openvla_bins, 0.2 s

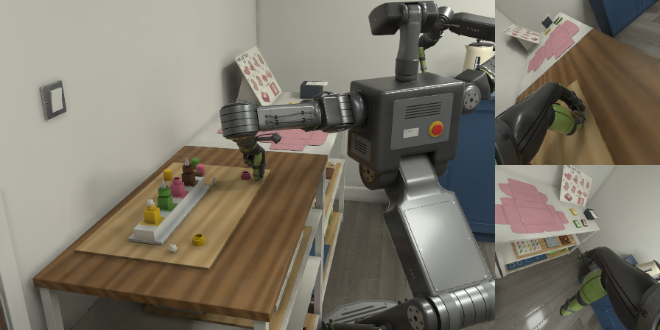R 624 -353 1931, 3 93 36, -34 -33 88, 96, tips 15 -12 123, 21 106 124, 4 106 125, -13 107 122, -28 104 102. L 35 36 1760, 3 93 37, -27 36 -89, 10, tips 15 -33 124, 24 -57 125, 6 -58 125, -10 -41 61, -21 -40 56. Base. Camera 707, -3 -93 -36

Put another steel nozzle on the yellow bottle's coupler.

128 128 128 128 128 128 255 128 128 128 128 128 128 128 128 128 128 128 128 128 128 128 120 114 114 128 126 127 0 128 128 128 128 128 128 128 128 128 128 128 126 128 128 127 128 128 128
